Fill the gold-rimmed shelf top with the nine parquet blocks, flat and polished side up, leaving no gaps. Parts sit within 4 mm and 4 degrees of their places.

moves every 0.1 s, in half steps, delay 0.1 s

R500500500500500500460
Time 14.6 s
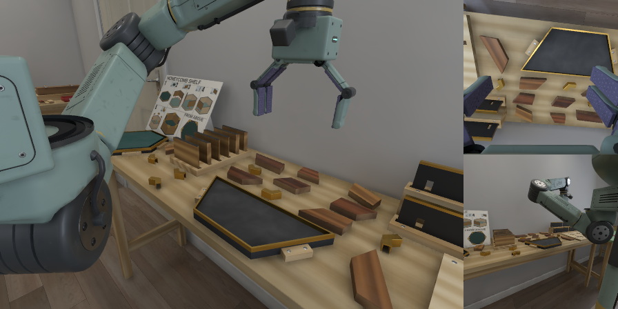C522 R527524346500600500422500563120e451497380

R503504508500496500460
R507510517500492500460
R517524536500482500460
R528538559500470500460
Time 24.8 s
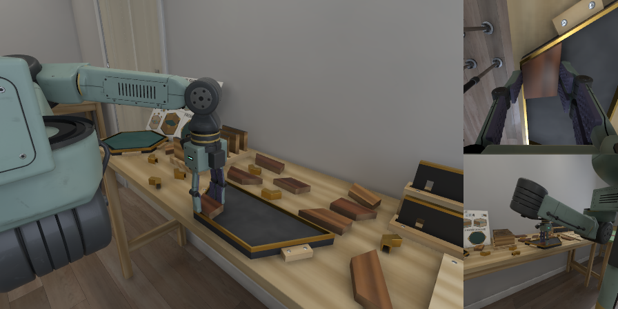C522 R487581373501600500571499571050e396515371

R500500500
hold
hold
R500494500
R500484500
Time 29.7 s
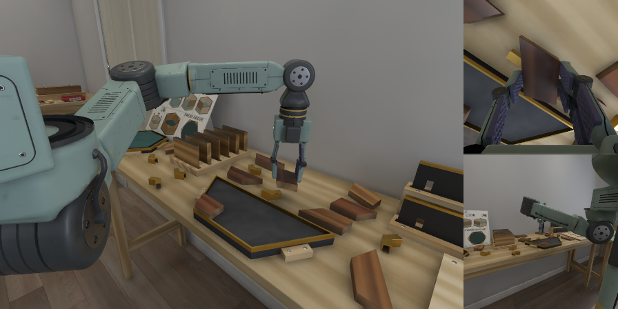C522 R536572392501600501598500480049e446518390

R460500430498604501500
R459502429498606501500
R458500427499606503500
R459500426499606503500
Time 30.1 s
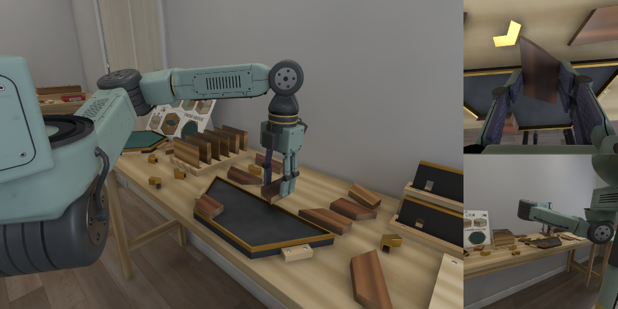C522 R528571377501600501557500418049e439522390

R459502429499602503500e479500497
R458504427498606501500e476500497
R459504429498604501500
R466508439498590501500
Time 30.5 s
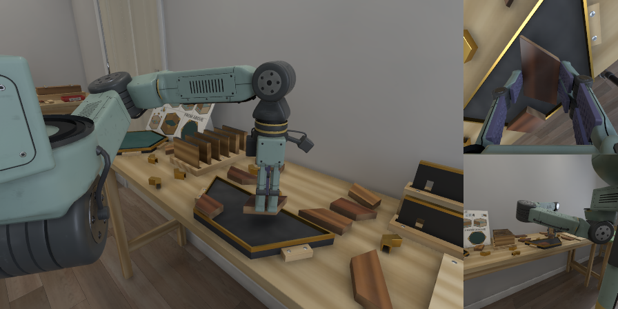C522 R519572361501600501484501401049e434524390

R472512449497574502500e493496497
R481510465497552502500e491482494
R488506479498530501500
R495504489500514500500
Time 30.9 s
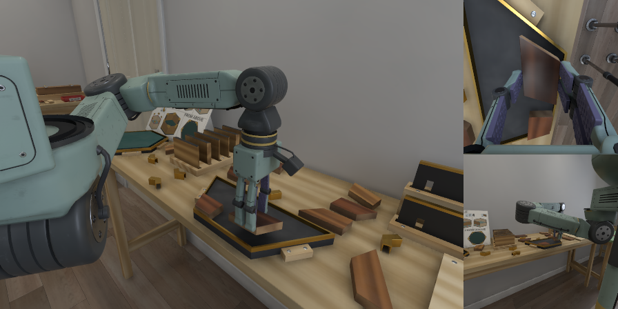C522 R512574350500600500434500425049e432524390

R498502497
hold
hold
R500504500
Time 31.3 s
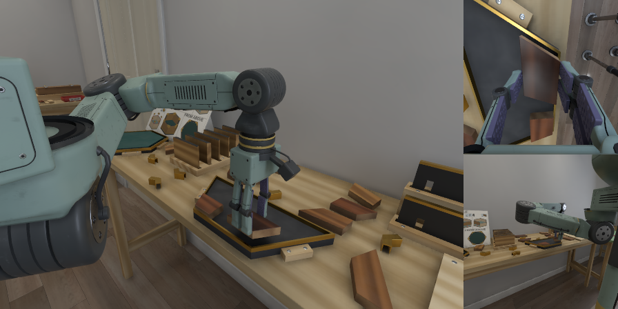C522 R512574349500600500429500429049e432525390

R502508499
R502514499
R500518500500502500500
R499518498
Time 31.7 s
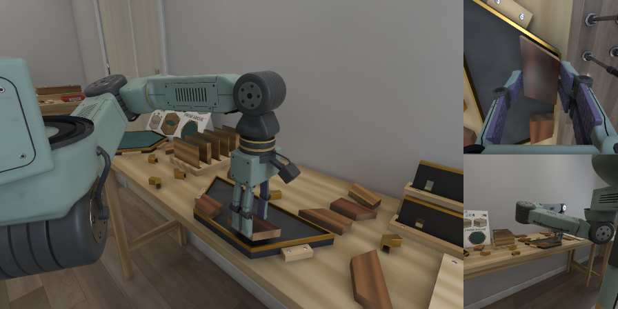C522 R512576349500600500430500429049e432525390

R499518498
R501514497
R499510496
R498506497
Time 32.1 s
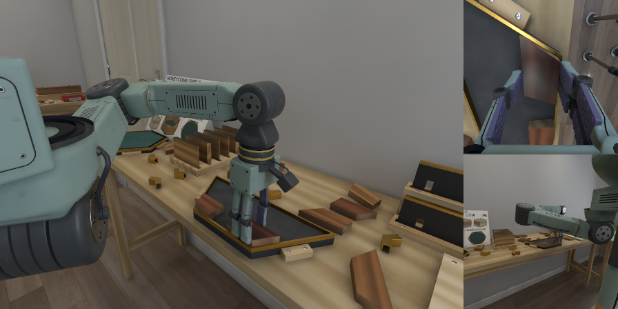C522 R512580349500600500429500430049e432527390

R499504498
hold
hold
hold
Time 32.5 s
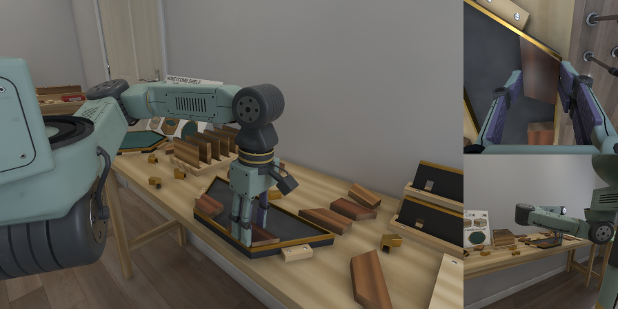C522 R512581348500600500429500429049e432528391

R500500500498500501511
hold
hold
hold
hold
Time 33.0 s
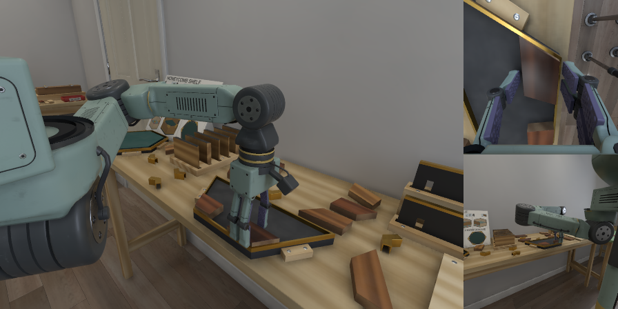C522 R512581348500600500429499429060e432528391

hold
R500496500
R500486500
R511474495502506499500
R532466486502518499500
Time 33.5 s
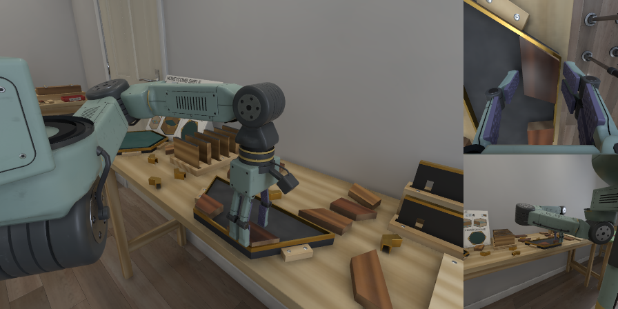C522 R512579348500600500429499429060e432527390

R560468471500538500500
R591480460500558500500
R617494447500574500500
R633506439500584500500
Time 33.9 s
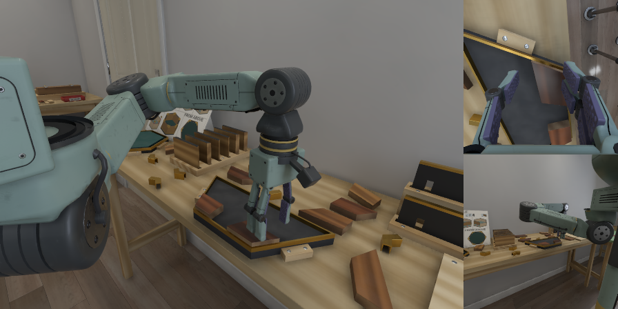C522 R523573343500600500414500450060e448524391

R633514439500582500500
R628518442499580498500
R607520451501568497500
R577516464501550497500
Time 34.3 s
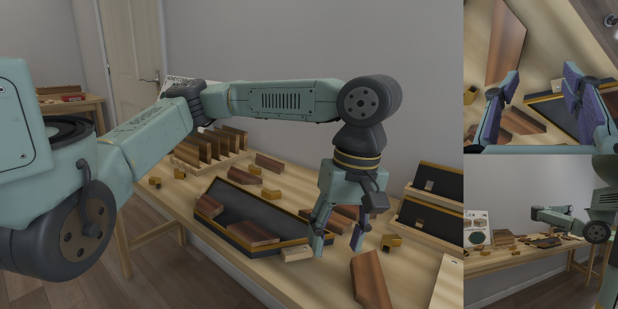C522 R550575331499600500400499506060e481527386

R547510480501530497500
R520506494
hold
hold
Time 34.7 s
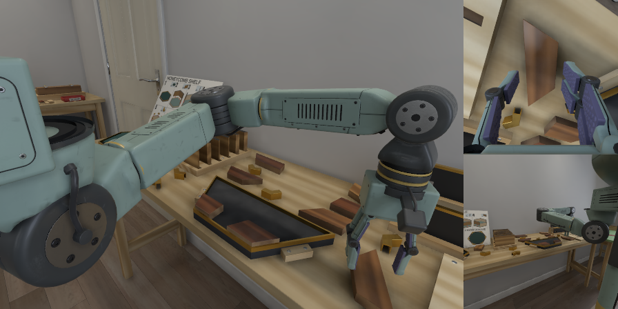C522 R562578325499600500405499531060e492528381

hold
R498512501
R498524501
R499530503500502500500
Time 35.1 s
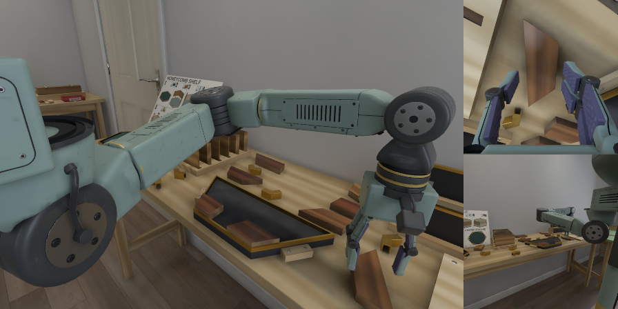C522 R562579325500600500405500531060e491529381

R499530503
R500524500
R500516500499500498484
hold
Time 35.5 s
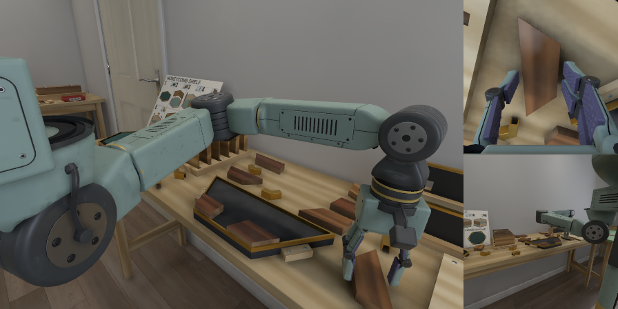C522 R561585326500600500405500532060e491532382

hold
hold
hold
hold
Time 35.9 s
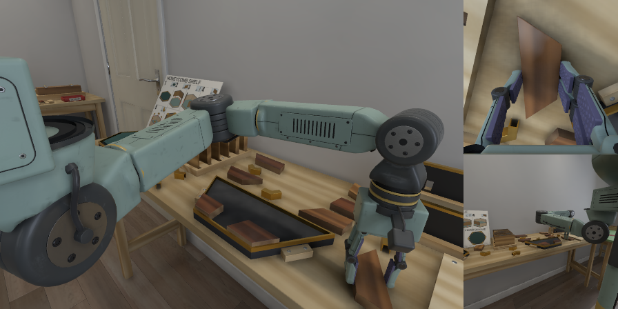C522 R561586326501600500405501532049e491533382

R500498500
R500488500
R500476500
R498462501500498500500
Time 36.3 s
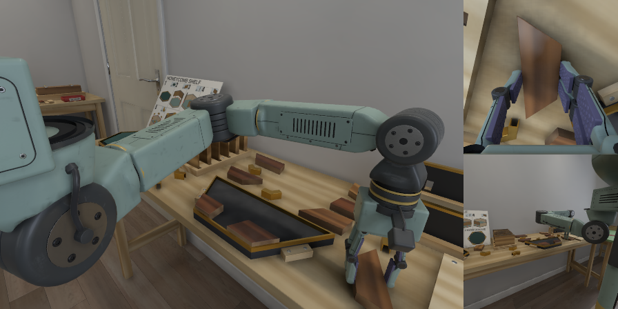C522 R561585326501600500405501532049e491532382

R495454506501494502500
R477450527501474502500
R458454552500450500500
R437472582500424500500e407486537
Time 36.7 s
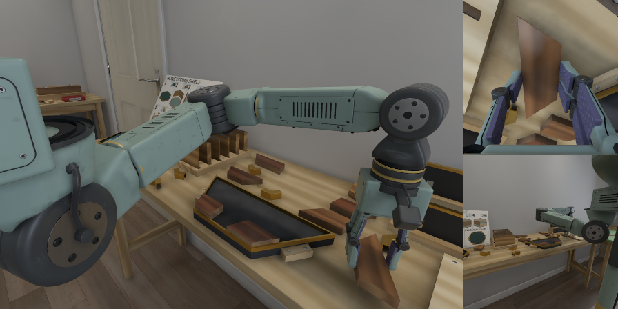C522 R560576328500600500403500524049e489527382

R425490597498408501500
R421504604498402501500
R423508600498406501500
R437510579501426502500
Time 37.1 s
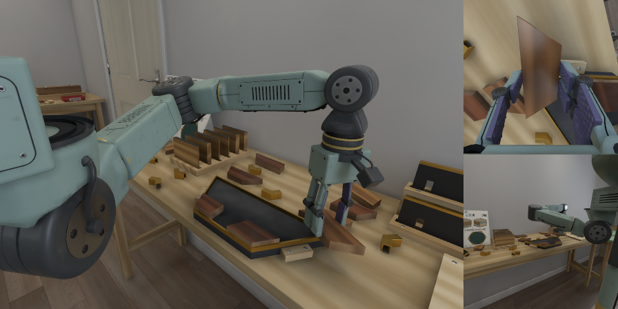C522 R545572347501600500407501463049e466525390

R458508555501448502500
R480504528501472502500
hold
hold
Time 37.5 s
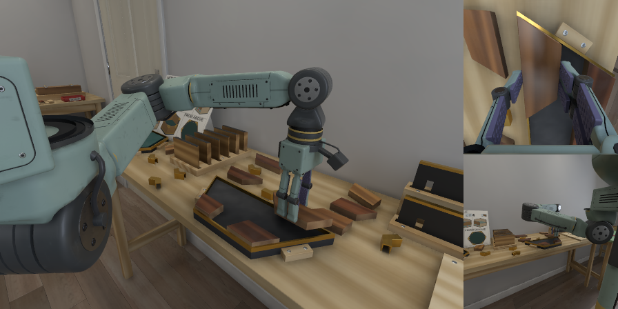C522 R536574359500600500429500429049e452524391

hold
R500504500
R500510500
R500516500
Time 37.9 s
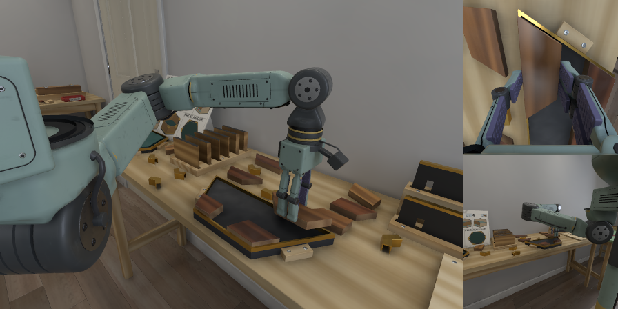C522 R536574359500600500430500429049e452524391

R499518498
R500520500
R503518501
R506514498
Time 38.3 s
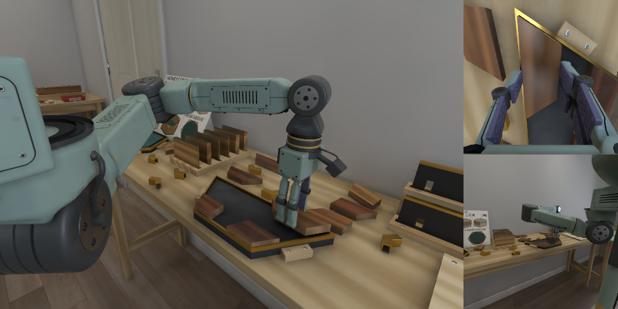C522 R536578359500600500429500429049e452526392

R506510498
R504506499
hold
hold
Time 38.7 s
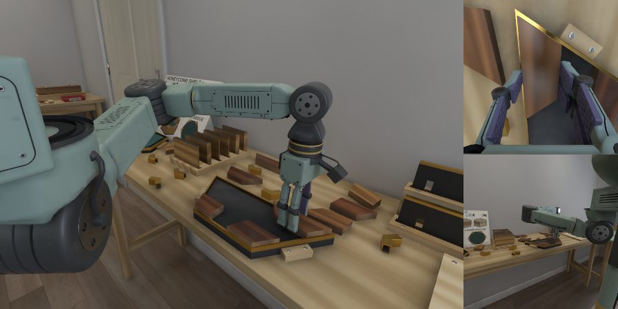C522 R537581359500600500429500429049e453527392

R502502499500500500511
hold
hold
hold
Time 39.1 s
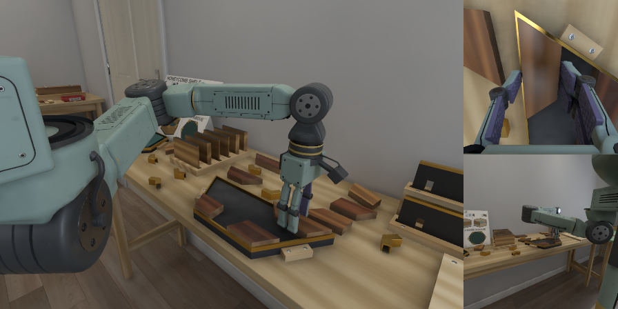C522 R537581359500600500429500429056e453527392

R498498501
R500488500
R501478502
R517468510500502500500
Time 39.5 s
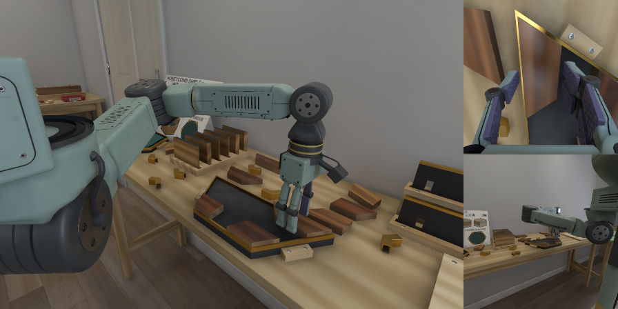C522 R537580359500600500429500429060e453527392

R536466524500508500500
R562474542500514500500
R586486560500520500500
R608496574502524499500
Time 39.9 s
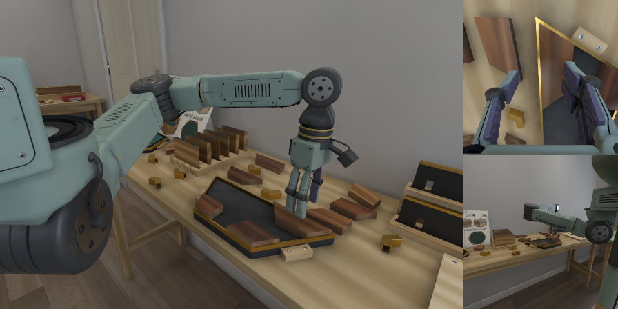C522 R544574364500600500426500433060e458524391

R622500584502528499500
R626506586502530499500
R628510585502530499500
R616516578503526498500
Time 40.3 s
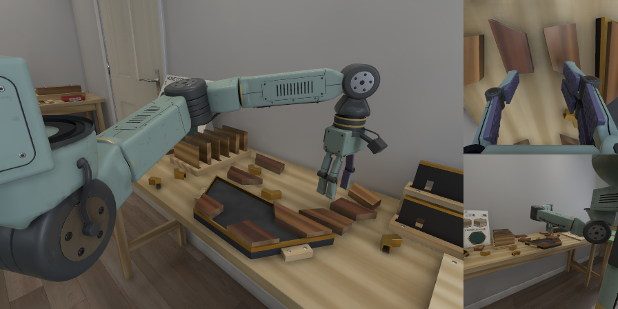C522 R568573381499600499414499449060e479526386

R599520568503522498500
R575518553503516498500
R554514536503512498500
R528508520
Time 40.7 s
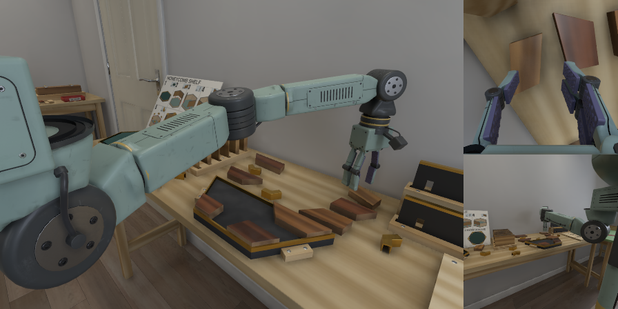C522 R589577395499600498407498463060e503529373

R510504508
hold
hold
R501512502502502499500
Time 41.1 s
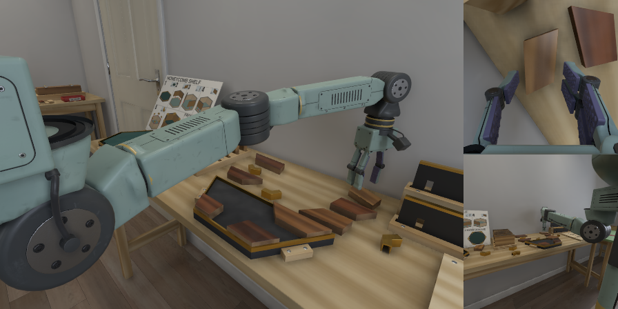C522 R593578397499600500406499466060e508529370

R501524502
R501534502
R500532500
R500524500
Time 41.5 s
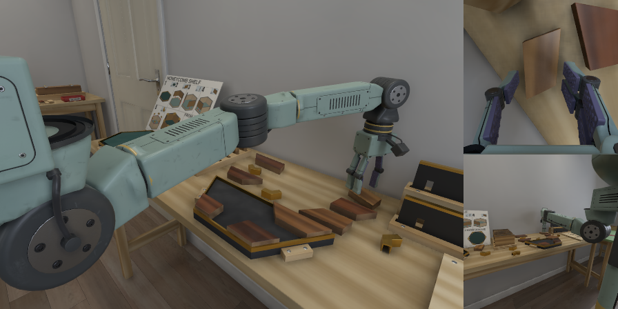C522 R593582397500600500406500467060e507531371

R500514500499502498484
hold
R500502500500500500500
hold
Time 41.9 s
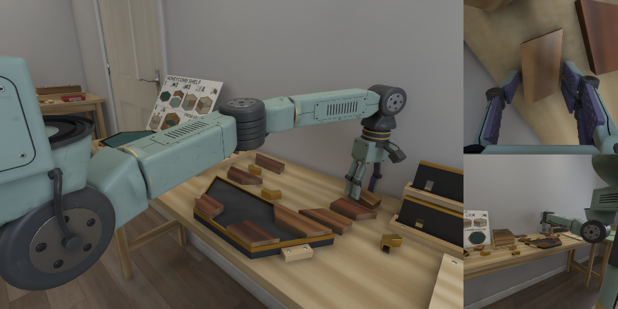C522 R593586397500600500405500467056e506533372

hold
hold
R500498500500500500494
R500490500
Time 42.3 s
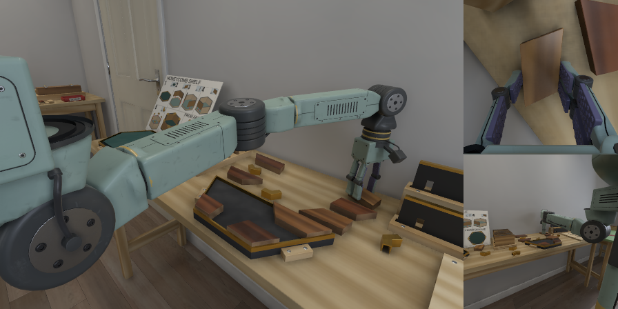C522 R593586397500600500406500467049e506533372

R500476500
R500462500
R496452498
R482448498500498500500
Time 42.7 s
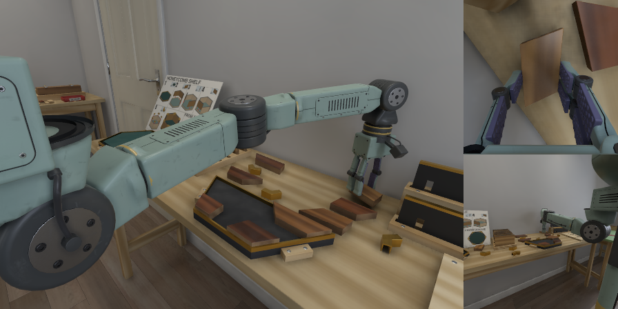C522 R593581397500600500406500467049e507531371

R461452503500494500500
R432470503500490500500
R407486502498488501500
R384496504498486501500
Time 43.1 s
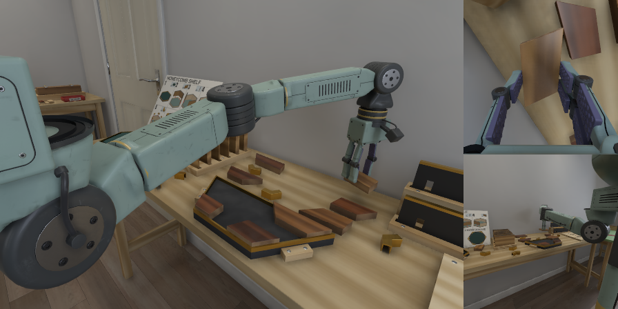C522 R585572397501600501407501463049e498526377

R372498504498484501500
R367500503497482502500e366508545
R367500503497482502500
R365502504497482502500
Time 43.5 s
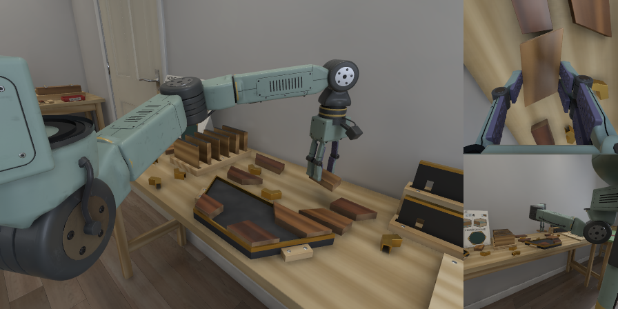C522 R560571398501600501412502453049e470525389

R367502503497482502500
R367500503497482502500
R367500503498482501500
R369502502498482501500e372484476
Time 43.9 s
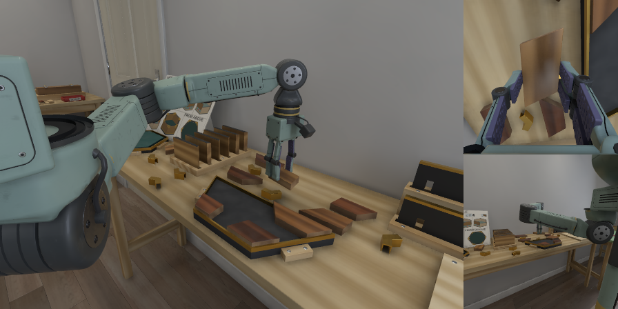C522 R531572399501600501419501442049e442526392

R371506503498482501500e376474463
R386508503499484503500
R403510503497488502500
R435510503498492501500
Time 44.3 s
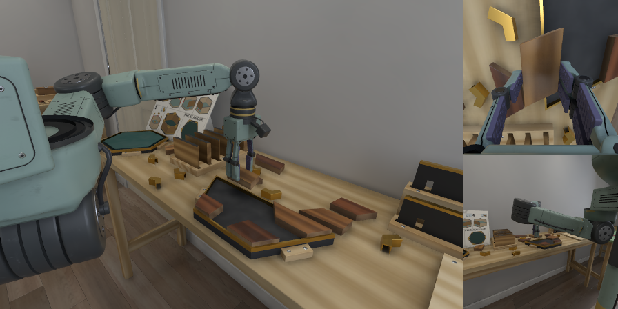C522 R505573399501600501426501432049e416524385

R461508503498494501500
R483504500
hold
hold
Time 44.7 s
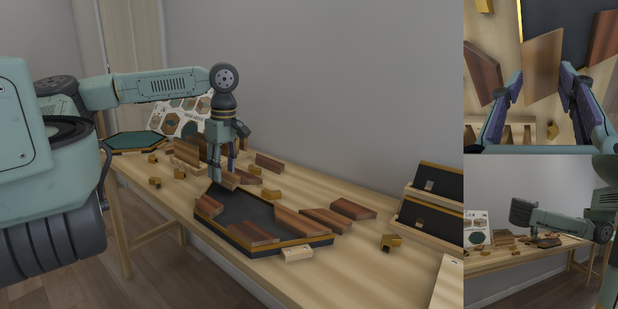C522 R495574400500600500429500429049e407525381

hold
R498504501
R498508501499498498500
R498514501
R499520503
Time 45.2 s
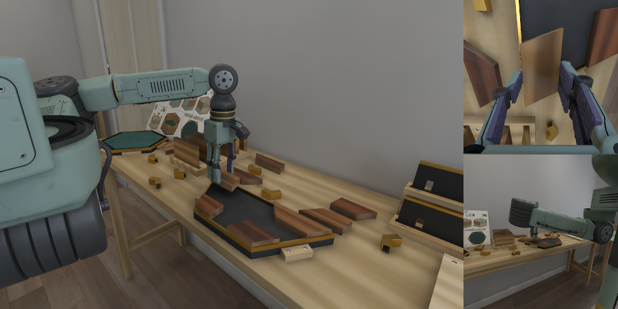C522 R495575400500600499430500429049e407526381

R499520503
R499518503
R499512503
R499510506
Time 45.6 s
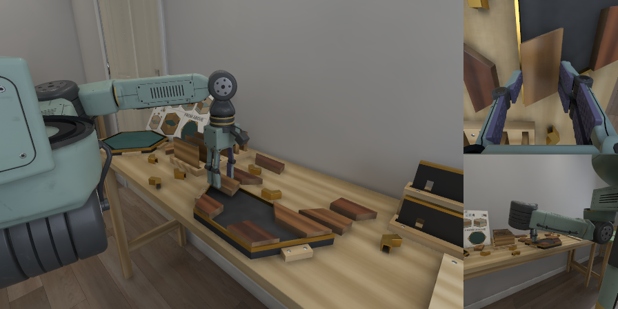C522 R495579400501600499430500429049e406528382

R499508506
hold
hold
hold
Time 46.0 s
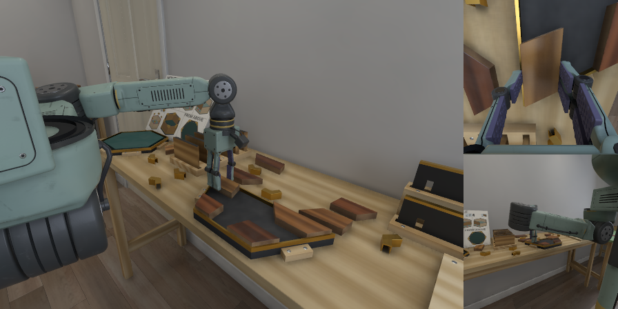C522 R495581401501600499430500429049e406529382

R498500501500500500511
hold
hold
hold
hold
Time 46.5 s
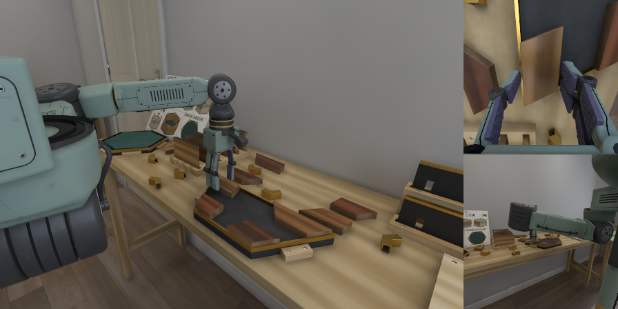C522 R494581401501600499430500429059e406529382

hold
R502494499
R502484499
R507474507
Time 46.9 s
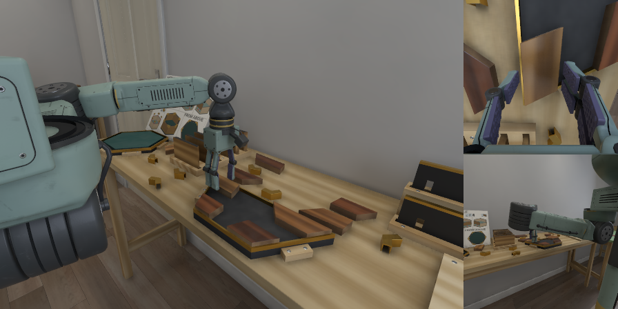C522 R495580401501600499430500429060e406529382

R516466520
R534470542500502500500
R552480566
R570492585501502502500
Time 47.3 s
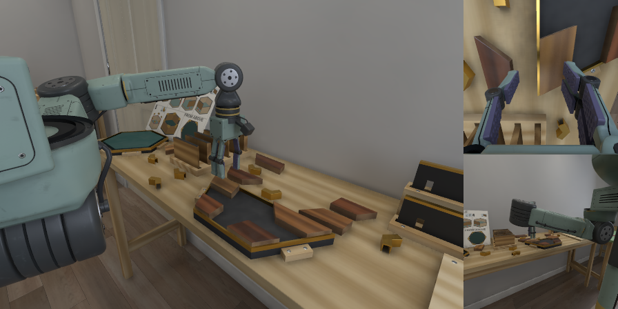C522 R500574407501600499429500429060e411526383

R582498599501504502500
R589502606503504501500
R590508611503504498500
R585514604503504498500
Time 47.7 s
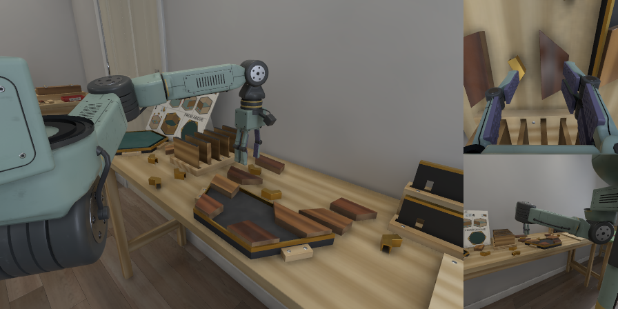C522 R517573428500600499428499431060e433525390

R577520595504504499500
R564520577
R545518556504502499500
R524510532
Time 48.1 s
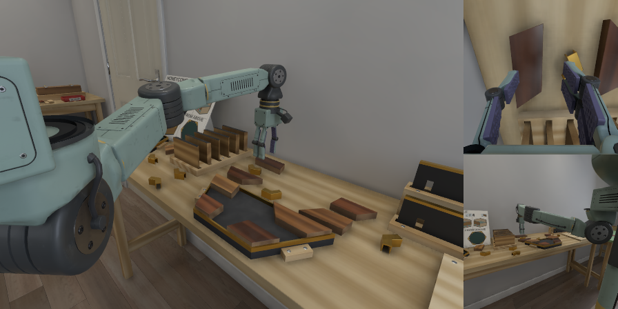C522 R532577446500600498426499433060e460528391

R510504515
hold
hold
R501512502
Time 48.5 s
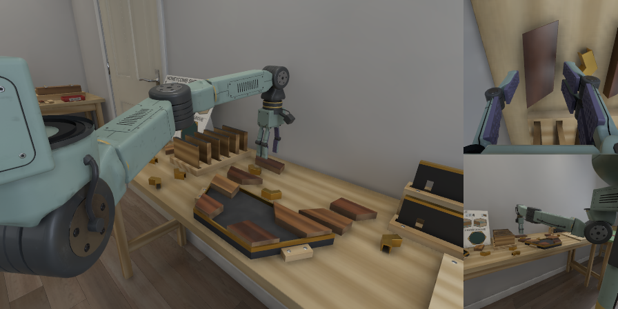C522 R534578449500600500426500433060e466529390

R502524503
R502532503
R501530502500502500500
R500522500
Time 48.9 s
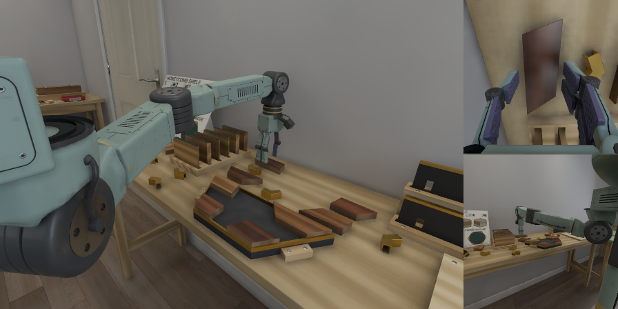C522 R534583449500600500426500433060e466531391

R500514500500500500484
hold
hold
R500500500
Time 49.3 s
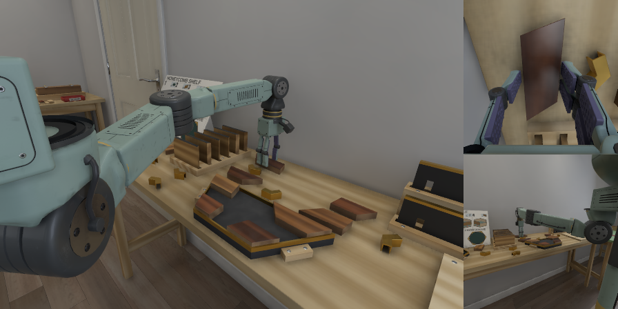C522 R534585449500600500425500434050e465532391

hold
hold
hold
R500490500
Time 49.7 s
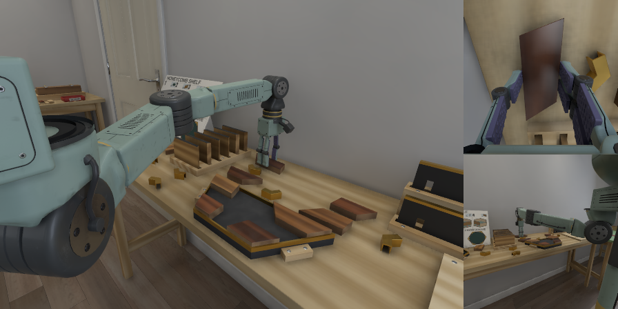C522 R534585449500600500425500433049e465532391

R500478500
R500462500
R499452498500496500500
R497448488500484500500
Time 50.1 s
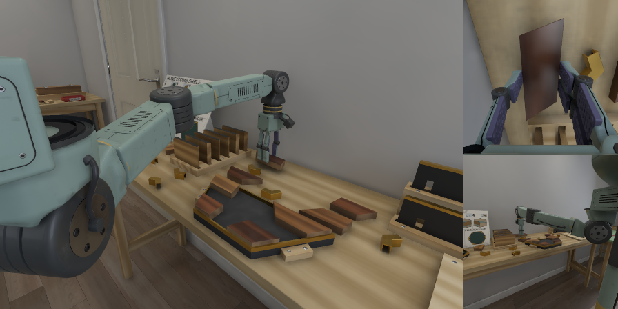C522 R534580449500600500426500433049e466530391

R494456473500468500500
R488470457500446500500
R483484444500424500500
R481494429497406499500
